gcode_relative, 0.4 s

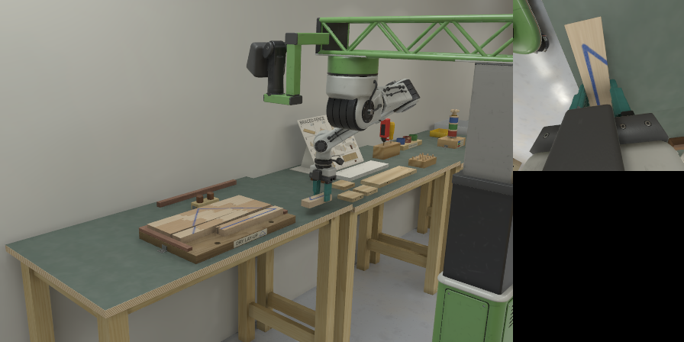R 659 -322 53, 0 0 -100, 100 -1 0, 41. Base. Camera -501 1233 677, 67 -69 -26, -71 -70 1

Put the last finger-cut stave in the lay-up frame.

G91 G1 X3.7 Y68.6 Z39.8 A0.0 B0.0 C0.0 S30.8
